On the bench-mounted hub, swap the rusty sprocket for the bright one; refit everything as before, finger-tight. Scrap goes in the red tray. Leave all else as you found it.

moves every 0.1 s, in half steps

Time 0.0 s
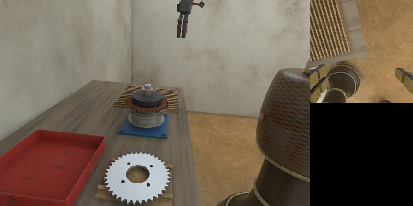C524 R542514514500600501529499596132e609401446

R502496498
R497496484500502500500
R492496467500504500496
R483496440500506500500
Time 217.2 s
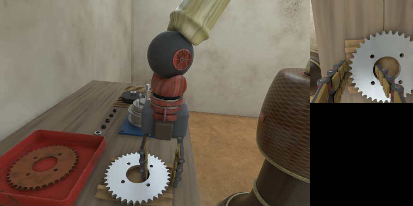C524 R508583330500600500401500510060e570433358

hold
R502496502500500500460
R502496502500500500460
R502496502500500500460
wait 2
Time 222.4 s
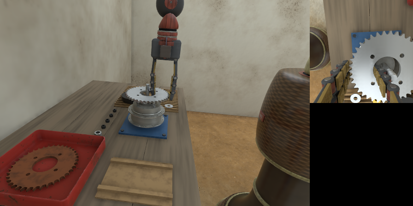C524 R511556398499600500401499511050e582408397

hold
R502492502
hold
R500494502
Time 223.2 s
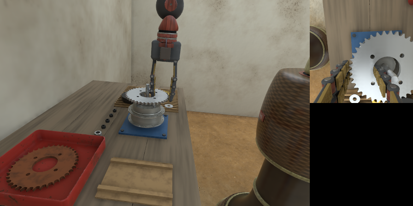C524 R511557398499600500401499510050e581409397

R500500502
R500500502
R502502502
R502502500
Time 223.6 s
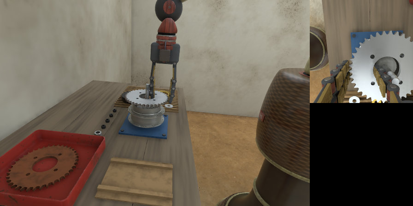C524 R511559398499600500400499510050e580410398

R502502502
R502500502
R502496502
R502492502
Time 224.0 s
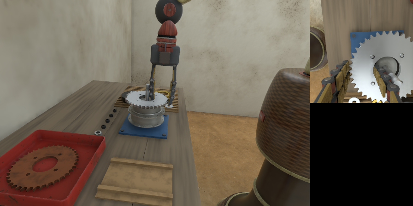C524 R511561398499600500401499510050e579410398

hold
hold
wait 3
R502492502500500502507
hold
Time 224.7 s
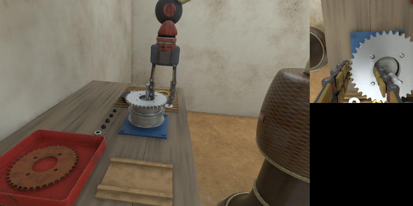C524 R511561398500600500400500510050e579411398

R502496502500500500510
R502496502500500500503
hold
R498498500500500502500
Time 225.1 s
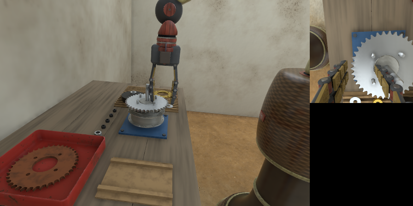C524 R512560398500600500400500510059e579411398

hold
hold
hold
hold
hold
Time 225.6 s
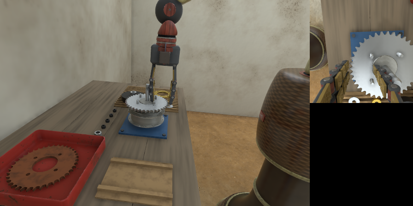C524 R511560398499600500400499510053e579411398

R504478501
R508458501
R508428501
R507410503500500498509
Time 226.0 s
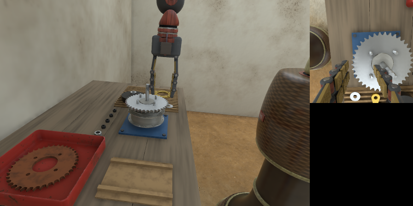C524 R511551398499600500400499510053e583406397

R505400517
R506412535500500498518
R508460566
R510512592500500498526
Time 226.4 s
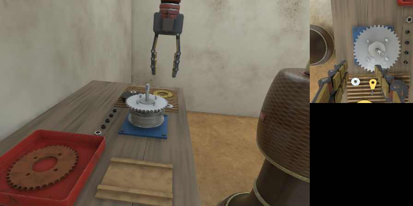C524 R512538407499600500400499510061e591399400

R512548603
R511550606500500500523
R512548603
R514546603502500500514
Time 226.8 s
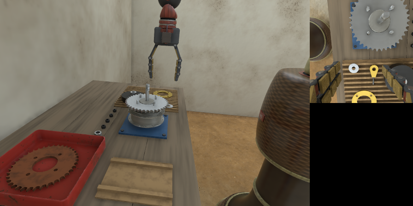C524 R513549428500600499400500510089e587404411

R514548601
R512550601502500500513
R510550604
R510548604502500502513
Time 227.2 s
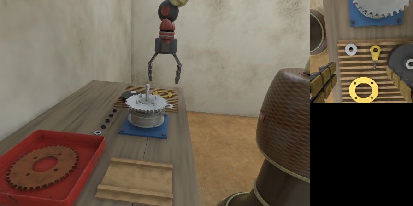C524 R515559448501600499400501510105e582412423

R510548604
R512550601502502502513
R512550601
R510552594502500502507
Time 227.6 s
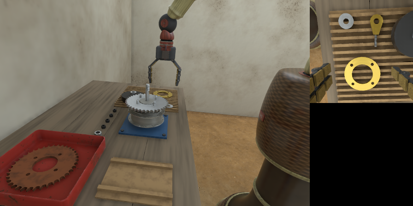C524 R517569469501600500401501510121e579421435

R508556568
R507560537
R504552511
R502538502
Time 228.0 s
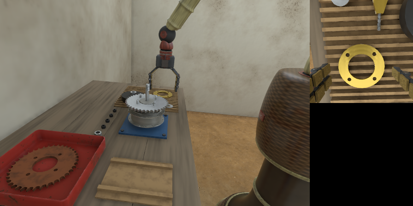C524 R518581477500600500400500510122e576430443

R502518498
hold
hold
hold
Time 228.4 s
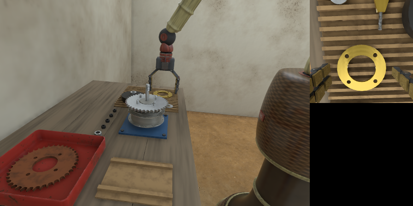C524 R518583476500600500400500510122e576432443

hold
hold
R500496498
R499496496
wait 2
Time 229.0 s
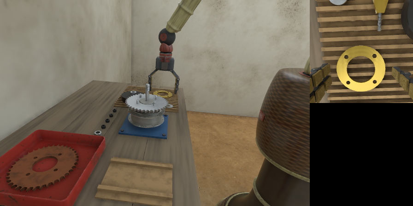C524 R517583476500600501400500510122e575432443

hold
R504504497498500500500
R504510497
R504512499
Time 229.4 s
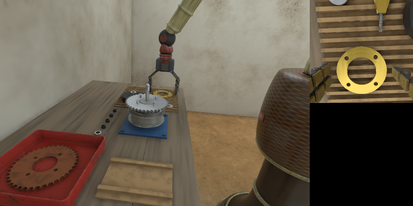C524 R518584476500600500400500510122e575433443

R500506500
hold
hold
R504496499500500500475
hold
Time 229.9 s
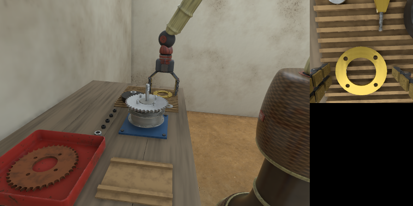C524 R518585476500600500400500510122e575434444

hold
hold
hold
hold
